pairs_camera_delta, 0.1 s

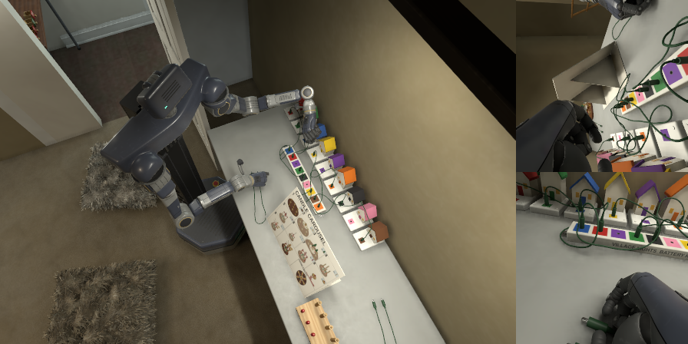R 3 20 1781, -4 -1 100, 99 -16 4, 11, tips 18 29 106, 17 66 108, 6 44 74, -10 40 66, -21 39 59. L 300 -162 1652, 63 69 35, 60 -72 35, 11, tips 17 -29 106, 17 -66 108, 7 -44 74, -10 -40 66, -22 -39 59. Base. Camera 1607, -3 -45 -89

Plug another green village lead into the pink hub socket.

R: position x=-3 y=+2 z=+8 rotation rx=-0.2 ry=-0.1 rz=+0.3 grip=+1 thumb thumb_x=-1 thumb_y=-1 thumb_z=+1 index index_x=+0 index_y=+0 index_z=+0 ring ring_x=+0 ring_y=+0 ring_z=+0 little little_x=-1 little_y=+0 little_z=-1 | L: position x=+0 y=+0 z=+0 grip=-1 thumb thumb_x=+0 thumb_y=+0 thumb_z=+0 index index_x=+0 index_y=-1 index_z=+0 middle middle_x=+0 middle_y=+0 middle_z=+0 ring ring_x=+0 ring_y=+0 ring_z=+0 little little_x=+0 little_y=+0 little_z=+0 | base forward=+0 left=+0 turn_left=+0.0
